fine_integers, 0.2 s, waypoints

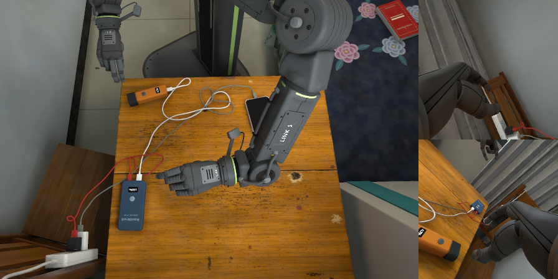R 328 179 787, 20 30 -94, 40 85 35, 52, tips 13 7 105, 20 72 105, 6 72 105, -8 34 55, -18 32 50. L 361 534 892, 69 -46 -56, -63 0 -78, 18, tips 13 -19 105, 12 -61 106, 6 -36 62, -8 -34 55, -18 -33 50. Base. Camera 364 714 1551, -17 -29 -94, -85 53 0
32792,17875,78705,6633,28967,5097,5247,1282,680,10458,1991,7160,10527,555,7213,10497,-798,3396,5519,-1801,3241,4988,36139,53413,89241,-15784,19915,-12830,1757,1282,-1853,10470,1247,-6091,10564,570,-3648,6237,-807,-3371,5548,-1824,-3292,4988,0,0,0

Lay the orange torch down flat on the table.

35442,15484,81470,7377,28387,8467,5249,1290,616,10477,1986,7195,10525,552,7217,10493,-798,3396,5523,-1759,3252,4938,36140,53427,89227,-15791,19914,-12823,1751,1293,-1831,10472,1243,-6098,10562,568,-3648,6195,-807,-3373,5508,-1808,-3294,4971,-4,0,2
